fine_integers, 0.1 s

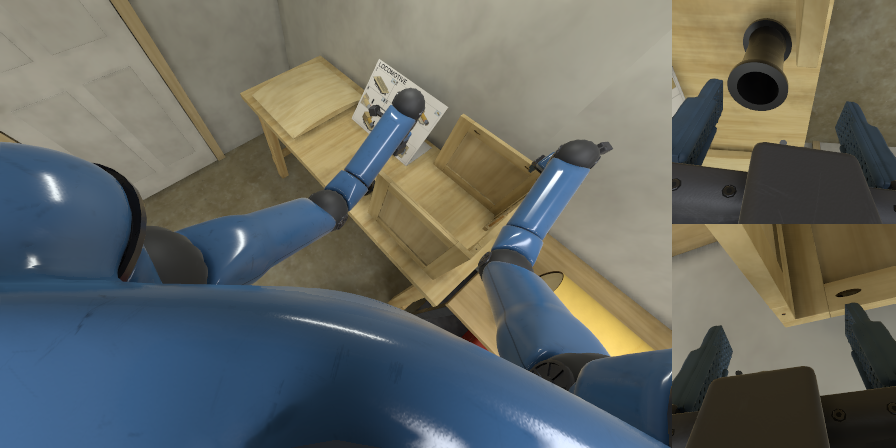R 691 -500 1137, 42 -39 -82, 68 73 0, 94. L 637 14 1135, 12 12 -99, -73 68 0, 94. Base. Camera 87 16 1749, 41 12 -91, 28 -96 0
69096,-50002,113688,9365,23769,-2928,9400,63725,1363,113487,-11891,27358,1013,9400,0,0,0

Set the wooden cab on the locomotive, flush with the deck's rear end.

69186,-49935,113655,9362,23774,-2936,9400,63818,1428,113432,-11895,27368,1015,9400,-295,-630,124
